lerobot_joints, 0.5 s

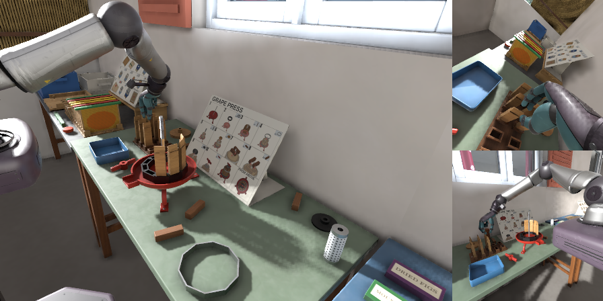R joints 9 66 51 77 -12 37 -68, 560 312 170, 0 4 -100, 0 100 4, 17, tips 14 31 124, 24 63 126, 6 62 125, -10 40 66, -21 39 60. Torso joints 740. Base. Camera 160 -727 569, 56 69 -46, 79 -61 5
{"j1.pos": 8.7, "j2.pos": 66.0, "j3.pos": 51.0, "j4.pos": 77.0, "j5.pos": -11.7, "j6.pos": 37.4, "j7.pos": -68.0, "grip.pos": 17, "thumb_x.pos": 14.5, "thumb_y.pos": 31.1, "thumb_z.pos": 124.2, "index_x.pos": 24.2, "index_y.pos": 63.0, "index_z.pos": 125.7, "middle_x.pos": 5.8, "middle_y.pos": 62.3, "middle_z.pos": 125.1, "ring_x.pos": -10.0, "ring_y.pos": 39.9, "ring_z.pos": 66.5, "little_x.pos": -21.2, "little_y.pos": 38.9, "little_z.pos": 59.6, "t1.pos": 740.1, "forward.pos": 0.0, "left.pos": 0.0, "turn_left.pos": 0.0}

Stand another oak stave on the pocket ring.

{"j1.pos": 7.6, "j2.pos": 68.5, "j3.pos": 51.2, "j4.pos": 75.6, "j5.pos": -12.5, "j6.pos": 38.0, "j7.pos": -70.3, "grip.pos": 17, "thumb_x.pos": 14.5, "thumb_y.pos": 31.2, "thumb_z.pos": 124.2, "index_x.pos": 24.2, "index_y.pos": 63.6, "index_z.pos": 125.7, "middle_x.pos": 5.8, "middle_y.pos": 63.1, "middle_z.pos": 124.7, "ring_x.pos": -10.0, "ring_y.pos": 39.8, "ring_z.pos": 66.5, "little_x.pos": -20.9, "little_y.pos": 38.9, "little_z.pos": 59.6, "t1.pos": 740.1, "forward.pos": 0.0, "left.pos": -0.1, "turn_left.pos": 0.0}
